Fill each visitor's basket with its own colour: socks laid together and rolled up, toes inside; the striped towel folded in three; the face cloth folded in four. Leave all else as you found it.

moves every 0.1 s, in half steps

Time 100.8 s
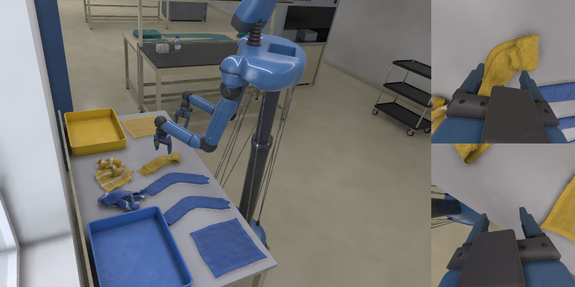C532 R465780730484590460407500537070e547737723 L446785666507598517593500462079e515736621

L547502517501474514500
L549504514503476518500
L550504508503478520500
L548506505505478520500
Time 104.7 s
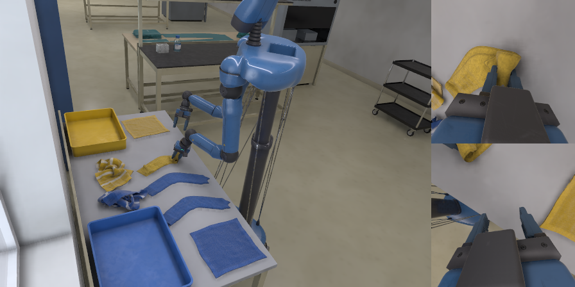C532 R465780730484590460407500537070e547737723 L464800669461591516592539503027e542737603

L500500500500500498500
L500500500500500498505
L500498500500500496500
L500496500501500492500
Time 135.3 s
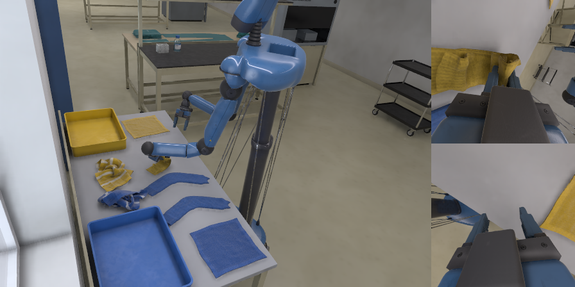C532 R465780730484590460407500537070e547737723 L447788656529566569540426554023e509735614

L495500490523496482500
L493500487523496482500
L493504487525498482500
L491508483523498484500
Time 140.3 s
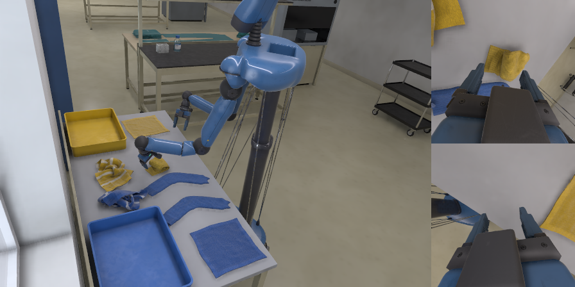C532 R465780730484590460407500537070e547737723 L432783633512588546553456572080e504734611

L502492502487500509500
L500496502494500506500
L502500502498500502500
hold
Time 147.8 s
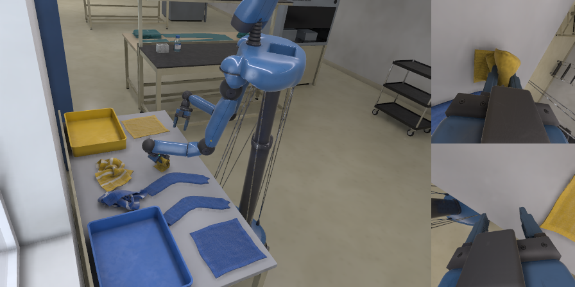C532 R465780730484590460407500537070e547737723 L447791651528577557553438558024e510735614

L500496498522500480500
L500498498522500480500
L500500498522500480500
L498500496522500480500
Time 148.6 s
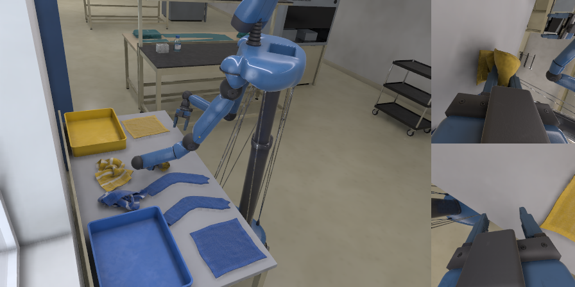C532 R465780730484590460407500537070e547737723 L446791649546545577531411534024e487726609

L491508487509500493503
L499504492502500496497
hold
hold
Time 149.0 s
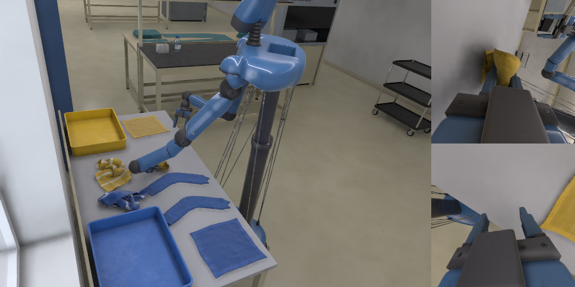C532 R465780730484590460407500537070e547737723 L444792646548538579526408529028e479720607

L502500500500500500508
hold
hold
L500500500500500502506
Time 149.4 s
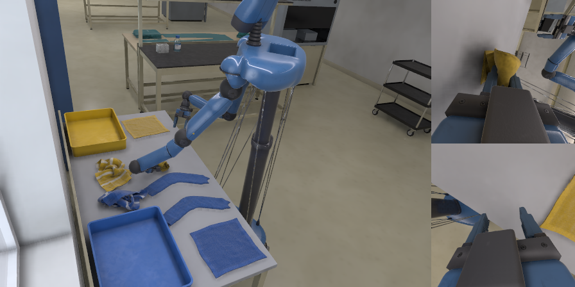C532 R465780730484590460407500537070e547737723 L444792646548538579526408529025e479720607

L500500500498500502518
L500500498496500502500
L498498498496500504508
L496498498496500506500
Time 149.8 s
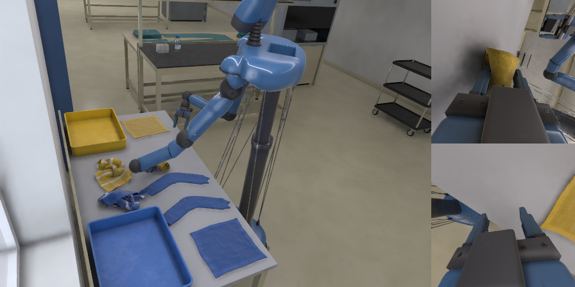C532 R465780730484590460407500537070e547737723 L444792646547541578528409531052e482722607

L496498496496500504503
L496498496496500504500
L494496494496500506500
L491494489494500506500
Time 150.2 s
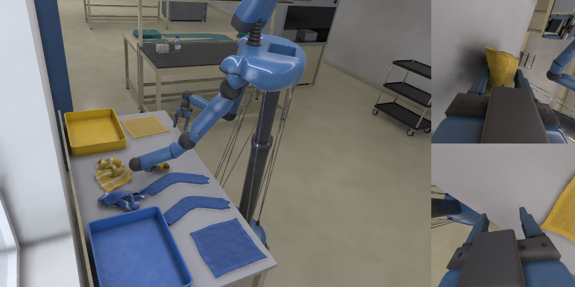C532 R465780730484590460407500537070e547737723 L443792645546546576531412534055e485725608

L487494485491500507500
L485494483491500509500
L482494479491500509503
L478492476489500509500
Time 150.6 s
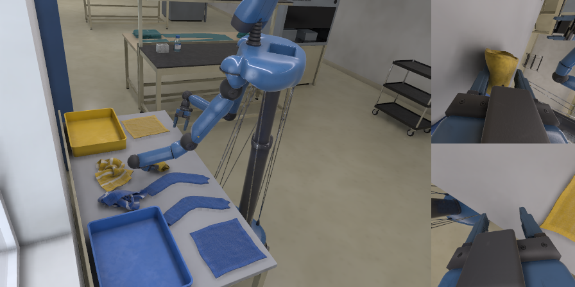C532 R465780730484590460407500537070e547737723 L439791641542554573537416540055e487726607

L478490476489500509504
L483490481491500507500
L487488485491500509505
L491490489485500513500
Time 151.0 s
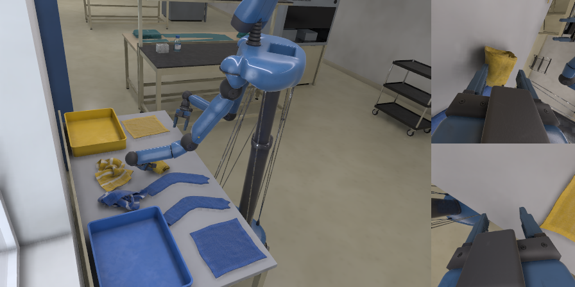C532 R465780730484590460407500537070e547737723 L435788637538562569542422546064e488726607

L496492496481500517507
L498492498481500519500
L498490498479500518507
L500490500479500518500
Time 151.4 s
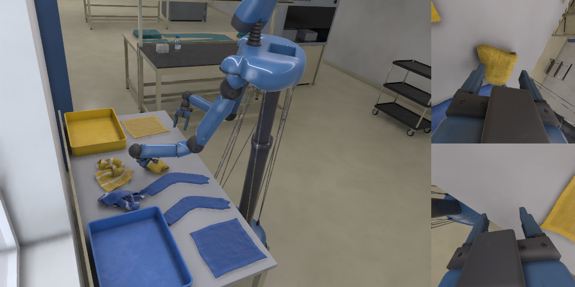C532 R465780730484590460407500537070e547737723 L434786636529576558552437558078e496731609

L502490502478500520506
L502490502478500520500
L504488504478500520507
L508486507478500520500
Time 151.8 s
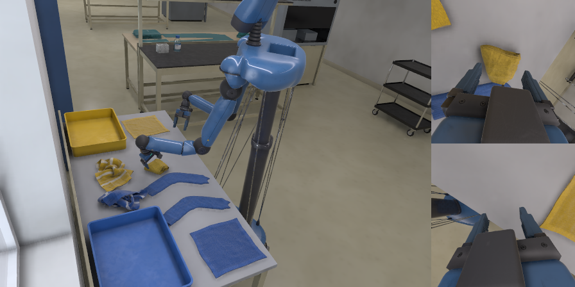C532 R465780730484590460407500537070e547737723 L435784636516588544560456567091e505734612

L509486509479502518503
L507488509483500515500
L506492506487500511500
L504496504494500506500
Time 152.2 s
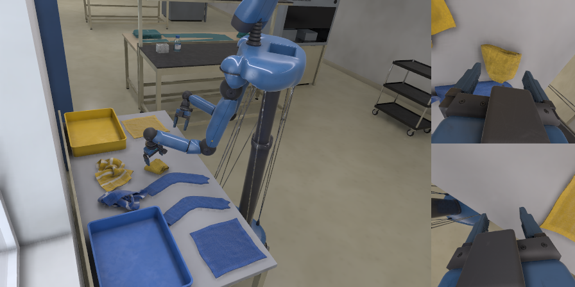C532 R465780730484590460407500537070e547737723 L436781638505595531565473571094e513736614

hold
hold
hold
B498503503
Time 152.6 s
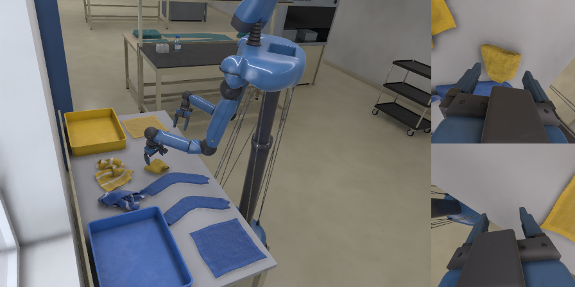C532 R465780730484590460407500537070e547737723 L437781638504595531565474572094e513736614

B496508508
B492514513
B489519518
B486525523
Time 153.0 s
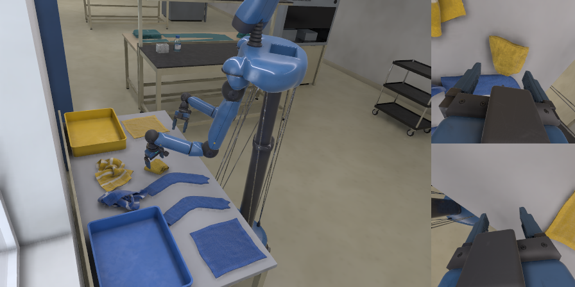C532 R464780721486590459406500533070e547737716 L439781628504595531562474574094e516736607

B483529528
B480533531
B478536535
B477539538
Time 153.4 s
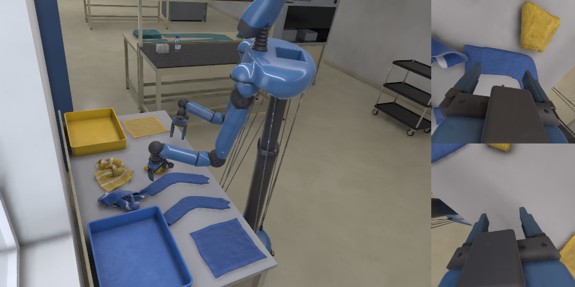C532 R464780695490590459403500524070e546737698 L447782600501595531555474579094e526736586

B475541541
B474543542
B473544543
B473545543
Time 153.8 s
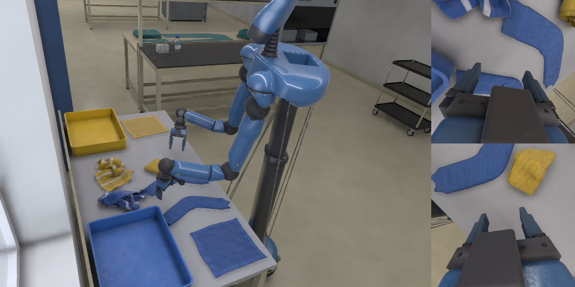C532 R467780661495590458401500511070e548737674 L463782564497595531544474586094e543736561

B474544543
B474543542
B475541540
B477539538
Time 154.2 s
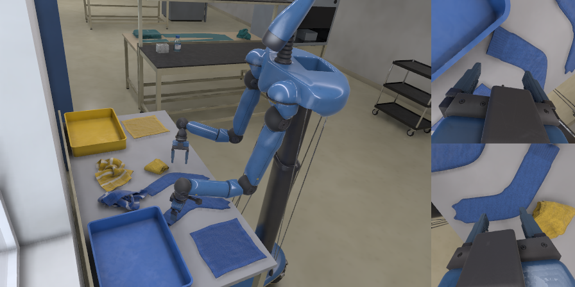C532 R474780630500591458400500500070e554737651 L480782534493595531534474590094e563736538

B479536535
B481532531
B484528527
B487523522
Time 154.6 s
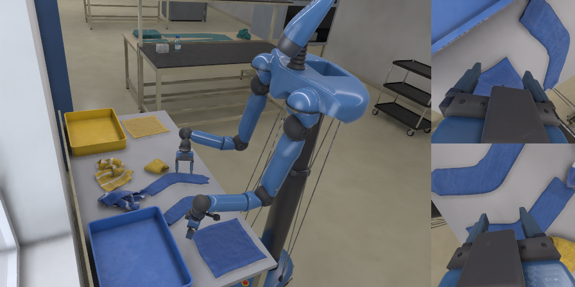C532 R483779604504591458401500490070e559737634 L499781509490595530525473593094e580736522

L498500504498500500500 B490518517
B493513512
B496507508
hold
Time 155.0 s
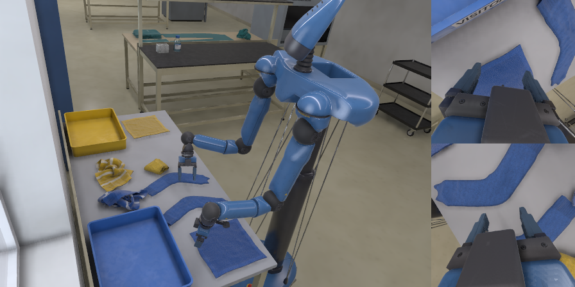C532 R488779592506591458401500485070e562737627 L509782498488595529520474594094e587736516

hold
hold
hold
L502498498
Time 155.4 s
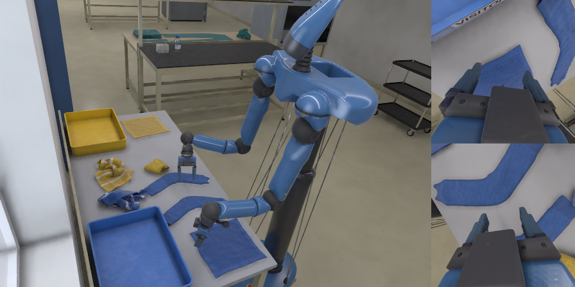C532 R487780592506590458401500485070e562737627 L509782498488595528520474595094e587736516

hold
hold
hold
hold
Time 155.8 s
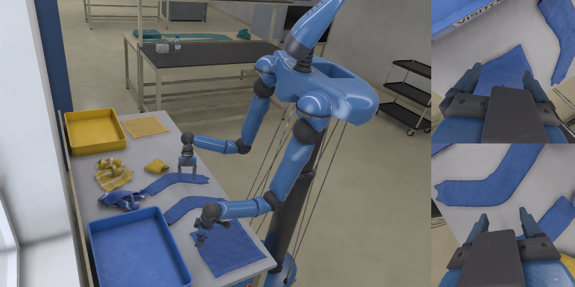C532 R488780592506591458401500485070e562737627 L509781498488595528520474595094e587736516

R518500497504502500500 L488500523498504500497
R539500493508502501496 L479500547494508500500
R559502488512504501500 L467500570490512499500
R571504485516506501493 L458502585490516499500
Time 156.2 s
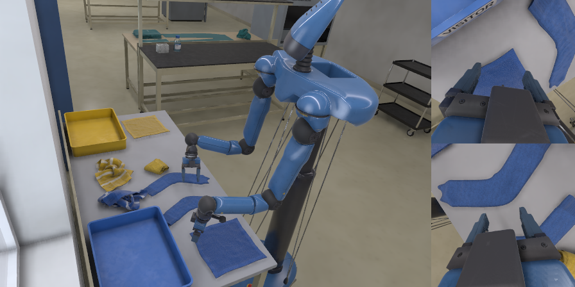C532 R495780590505593463401500487070e569738627 L505782507490596525525478594093e585736518

R575506485516506501500 L455504589488518497484
R571508485516506501500 L456504583488518497480
R567508483516506501497 L458504577488518499500
R563510483516506499494 L461506569488518499493
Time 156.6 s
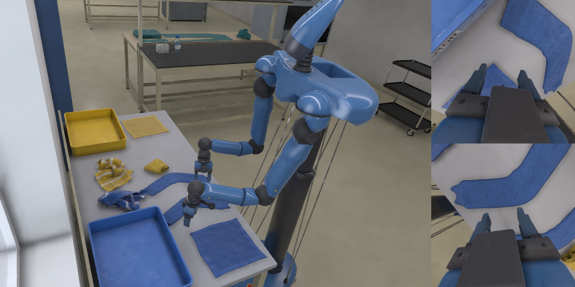C532 R511781587502597475400500492060e582738631 L495783525495598517537486592071e577734522

R559512482518506499500 L461508563488518497500
R555512482518506501497 L464508558490516497494
R553512482516506501500 L468510552490518499500
R549512482516506501497 L471512546488518499493
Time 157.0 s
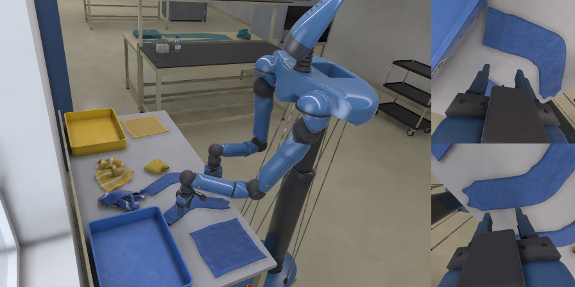C532 R523784583500599488400500497054e587737637 L487785538498600508549494587058e567730527

R545516481516506499500 L473512540488518499500
R541518481516506499497 L473512534490516499497
R538522477510504501500 L470520524492510499500
R538530473504502500497 L463530515496504500497
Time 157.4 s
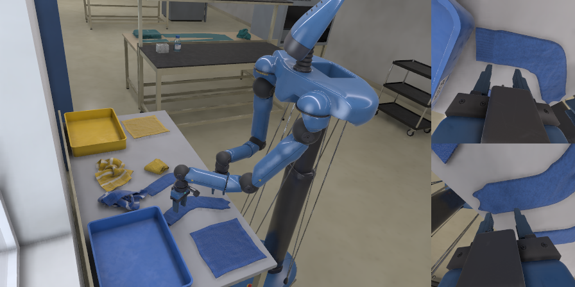C532 R532788579499600500400499501048e585737639 L480788545500600500559500581048e559726532

R532538474 L459538507500502500500
R524542480 L462540499
R513540489 L476538496
R504532496 L492532497
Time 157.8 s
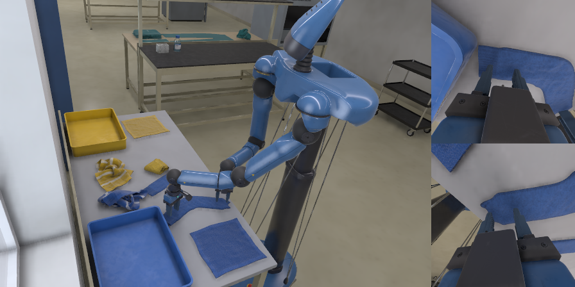C532 R538796574499600500400499501045e584737640 L473796546501600500560500580045e549719534

R502522500 L500522500
R502514500 L502514500
R500508500
hold
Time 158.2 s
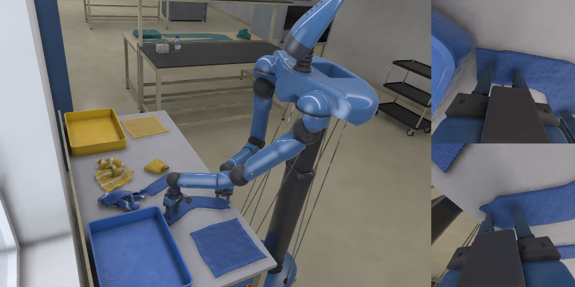C532 R538801574500600500400500501045e584737640 L473801546500600500559500580045e548718534

L500500500
hold
hold
R502504500 L500504500
R502510500 L500510500
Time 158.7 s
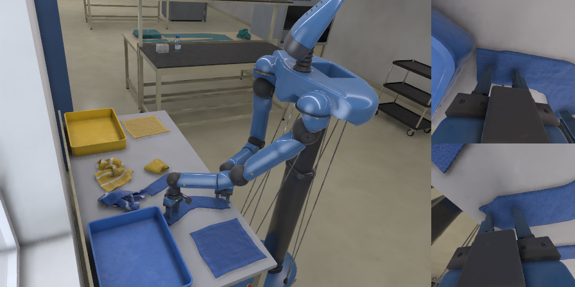C532 R538801574500600500400500501045e584737640 L473801546500600500559500580045e548718534

R500510500 L500510500
R498508500 L500508500
hold
R500502500
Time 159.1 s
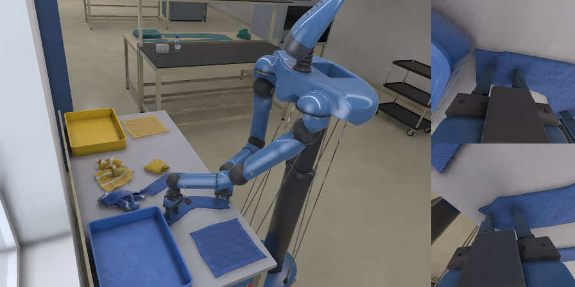C532 R538803574500600500400500501045e583737640 L473803546500600500559500580045e547717534

R500502500500500500491 L500504500500500500491
hold
L502502502
R498502500
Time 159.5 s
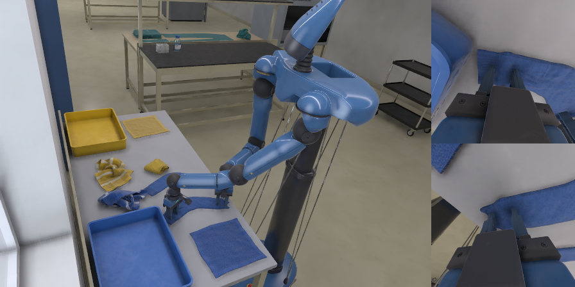C532 R538803574499600500400499501036e583737640 L473803546500600500559500580036e547717534

hold
hold
R500502500500500498493 L502504500500500500493
R498502502 L504504502
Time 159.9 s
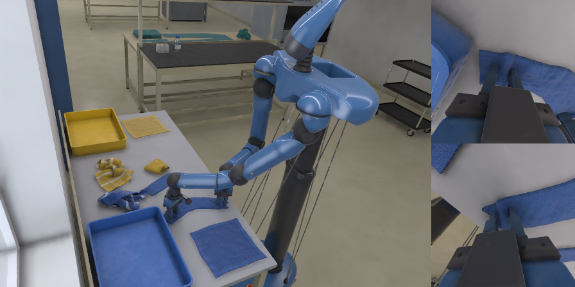C532 R538803574500600500400500501029e583737639 L473803546500600500559500580029e548718534

R494502502500500500492 L504504504500500500492
R492502501 L506504506
R494502502500500500493 L506504506500500498493
R494502502 L506504506
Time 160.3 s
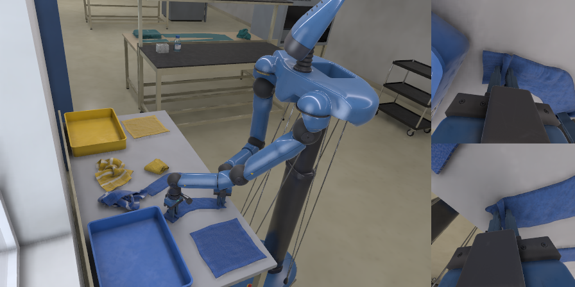C532 R536803574500600499400500501014e583737639 L474803547500600500559500580015e548718534

R492502499502500500494 L506504504500500500494
R492502499 L508504505
R492502501500500500495 L508504505
R492502501 L508504507
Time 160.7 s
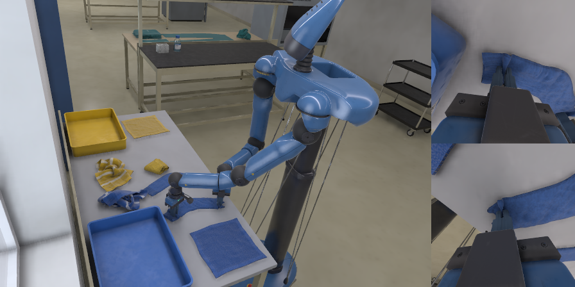C532 R534803574499600500400499501004e583737638 L475803549500600500559500580008e550719535

R492502499 L506504506
R492502499 L506504504
R494502502 L506504504
hold
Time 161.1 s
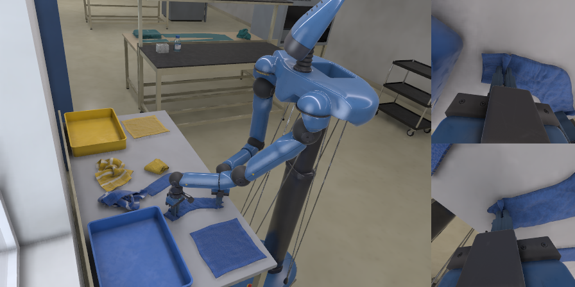C532 R533803574500600500400500501004e582738637 L476803550500600500559500580008e550720535

hold
hold
R498492500 L502494500
R498480500 L502482500
R500468500 L500466500500500500495
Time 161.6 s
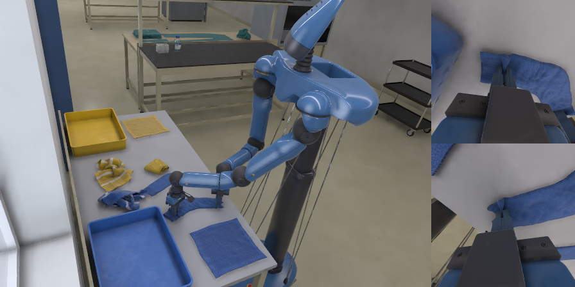C532 R533801574499600500400499501004e582738637 L476801550500600500559500580008e551720535

R502458500 L502456500
R502452500 L502452500
R500452500 L500452500
R500454502 L498454502
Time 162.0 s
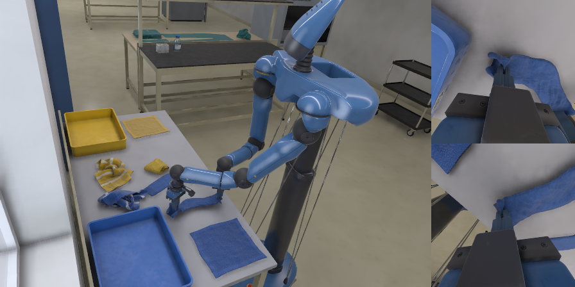C532 R533792574499600500400499501004e583738637 L476792550500600500559500580003e554722535

R500454502 L498454502
R502454504 L496454502
R504454504 L496456500
R504464504 L496462500
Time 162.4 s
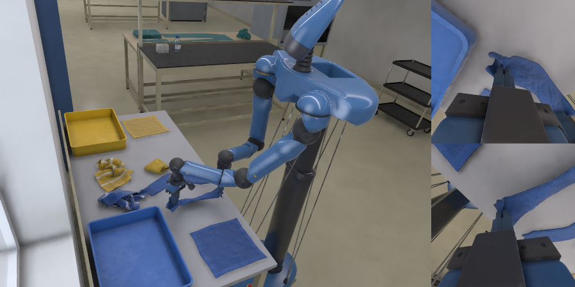C532 R533781575499600500400499501004e582738637 L475781550500600500559500580003e554722535

R502474502 L498474500
L500486500
R500496500 L500496500
hold
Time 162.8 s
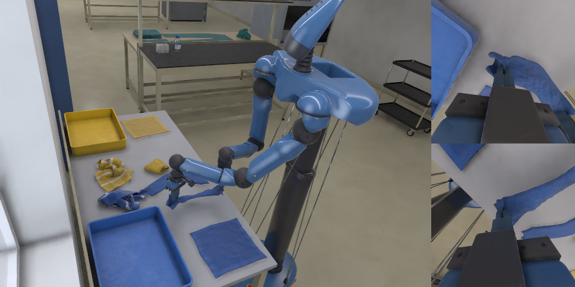C532 R534777575500600500400500501004e582738637 L475777550500600500559500580003e553722535

hold
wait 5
B500499500
B502492500
B505481499
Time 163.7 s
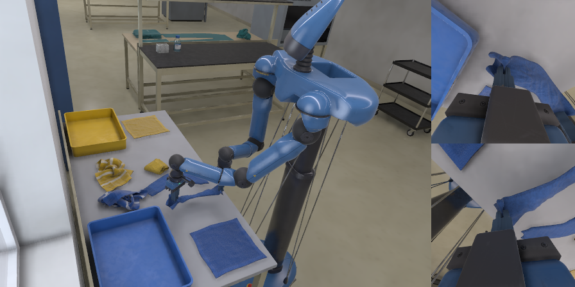C532 R533777576499600500400499501004e581738638 L474777551500600500559500580003e553722536

B509468498
R495502510498500498500 B511458498
B513449498
B515443497
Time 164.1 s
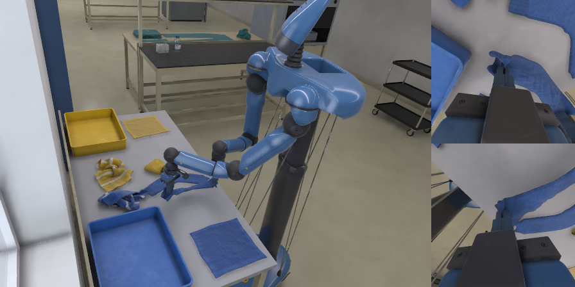C532 R524777592500600500400500501004e573738653 L465777567500600500560500580003e544722551

B516440497
R500498498 B516439497
B515441497
B515445497
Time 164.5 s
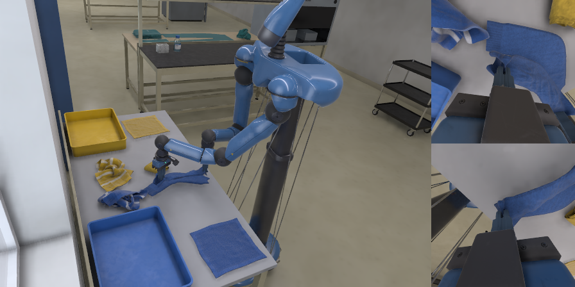C532 R512777614500600500400500502004e559738677 L452777590500600500561500580003e529722576

B513451498
B511458498
B508468499
B505480499
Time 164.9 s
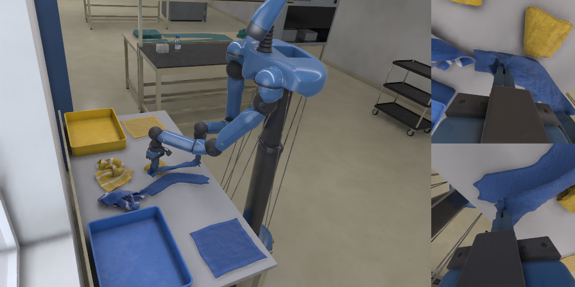C532 R500777635500600499400500503004e550738694 L441778611500600499561500579003e519722593

B502492499
hold
hold
hold
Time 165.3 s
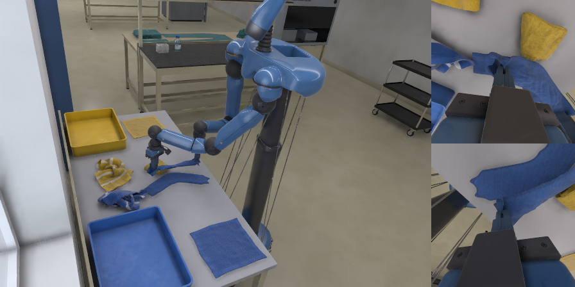C532 R500777636500600500400500503004e549738696 L440777612500600500561500579003e518722595

hold
hold
hold
hold
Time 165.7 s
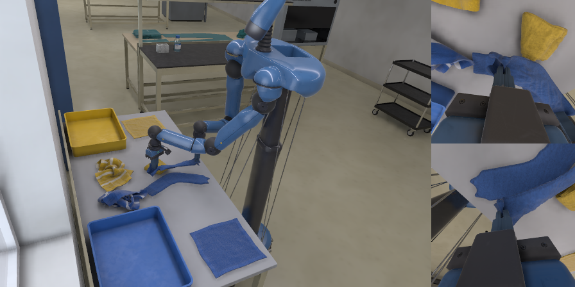C532 R499777636500600500400500503004e549738696 L440777613500600500561500579003e518722595

hold
hold
hold
hold
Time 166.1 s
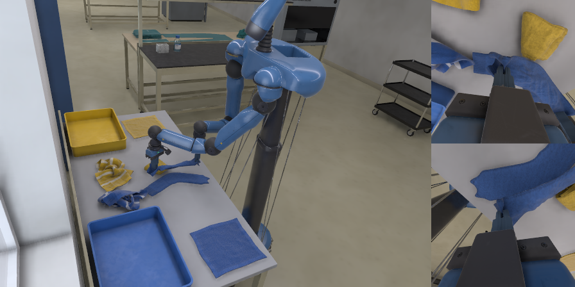C532 R500777636500600500400500503004e549738696 L440777612500600500561500579003e518722595

hold
hold
hold
R500508496 L502508496
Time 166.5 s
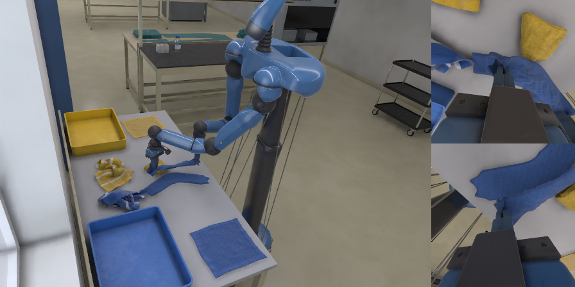C532 R499777637500600500400500503004e549738696 L440777613500600500561500579003e518722595

R501518492 L503518492
R501528486 L503528488
R503536482 L503534484
R505538480 L503538480
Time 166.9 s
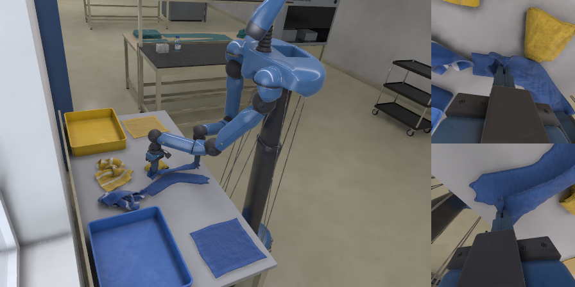C532 R500783634500600500400500503004e548738696 L441783610500600500561500579003e519722594

R510538479 L504538476
R514536479500498500500 L506536474
R514534479 L510534475
R512532479500500500500 L512532479
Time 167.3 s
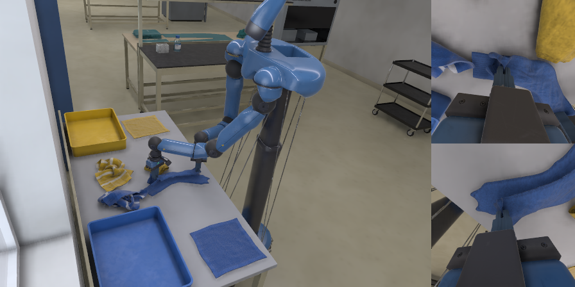C532 R502791629500600500400500502004e547738695 L442791605500600500561500579003e521724592

R509530481 L511530483
R505526482 L511528485
R503524484 L511526489
R501524488 L509522493
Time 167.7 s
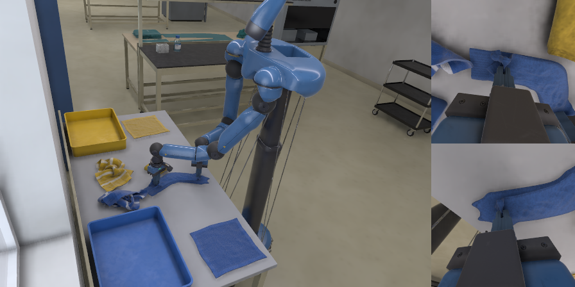C532 R503798625500600500400500502004e545738693 L444798601500600500561500579003e523725591

R501522492 L508520495
R498516494 L508516497
R498510496 L504512500
hold
